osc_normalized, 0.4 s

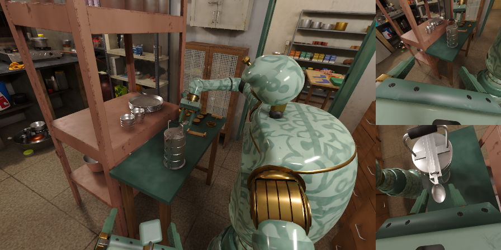R 457 -297 207, 9 52 -85, 98 -18 -1, 50. L 337 353 339, 45 -80 -39, -87 -31 -38, 110. Base. Camera 212 531 689, 23 -83 -50, -95 -30 6

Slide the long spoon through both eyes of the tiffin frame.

[-0.009, -0.054, 0.082, 0.000, 0.000, 0.000, 0.09, 0.000, 0.000, 0.000, 0.000, 0.000, 0.000, -1.00, 0.000, 0.000, 0.000]
